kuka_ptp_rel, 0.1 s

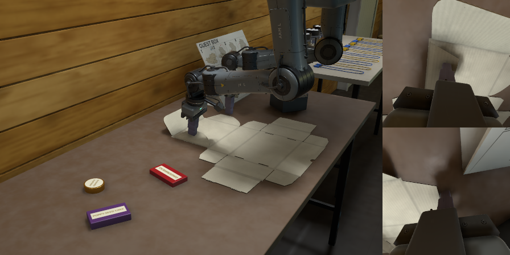R joints -9 0 -15 93 3 -83 12, 358 -141 18, -1 3 -100, 0 -100 -3, 0. L joints -17 -2 -11 99 1 -72 10, 355 132 23, 17 -12 -98, 0 -99 12, 0. Torso joints 574. Base. Camera -396 1234 611, 52 -76 -39, -82 -57 1

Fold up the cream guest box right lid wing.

R: PTP_REL {A1 0.26, A2 -0.06, A3 -0.61, A4 -0.49, A5 0.24, A6 0.24, A7 0.37}
L: PTP_REL {A1 0.00, A2 0.01, A3 0.12, A4 0.05, A5 -0.07, A6 -0.04, A7 -0.05}
L: GRIP(0.4)
